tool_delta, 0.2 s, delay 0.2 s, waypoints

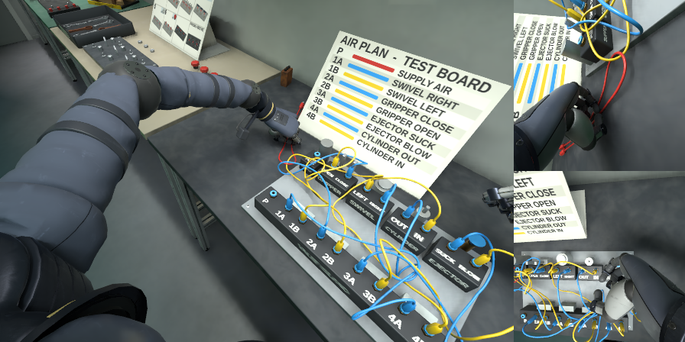R 370 345 236, -76 63 16, 64 71 27, 7, tips 17 32 107, 18 63 107, 7 44 74, -10 40 66, -22 39 60. L 93 544 600, 13 93 35, -94 1 35, 0, tips 18 -40 104, 19 -56 104, 7 -44 63, -10 -42 56, -22 -41 51. Base. Head 26 49. Camera 528, 0 75 66, 100 0 0

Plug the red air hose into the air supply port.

R501500501500500500500t500500500i500500500m500500500r500500500l500500500 L499519479500500500500t500500501i500502502m500500500r499498499l500500500 B500500500
